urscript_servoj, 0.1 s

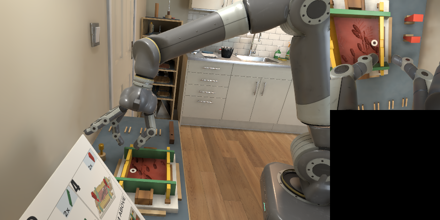R joints 4 15 10 100 -5 69 -37, 594 110 131, 9 25 -96, 95 28 16, 28, tips 0 -27 176, 30 122 159, 0 25 178, -30 124 157. Torso joints 562. Base. Camera 327 604 488, 28 -87 -40, -94 -34 8
servoj([0.0740, 0.2657, 0.1801, 1.7539, -0.0948, 1.1980, -0.6495])
rq_move(208)
set_thumb([0.000, -0.027, 0.176])
set_index([0.030, 0.122, 0.159])
set_middle([0.000, 0.025, 0.178])
set_ring([-0.030, 0.124, 0.157])
set_torso([0.562])
set_base([0.000, 0.000, 0.0000])

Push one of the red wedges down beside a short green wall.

servoj([0.0738, 0.2974, 0.2033, 1.7082, -0.1437, 1.2394, -0.7812])
rq_move(207)
set_index([0.030, 0.126, 0.156])
set_base([0.000, 0.000, 0.0001])
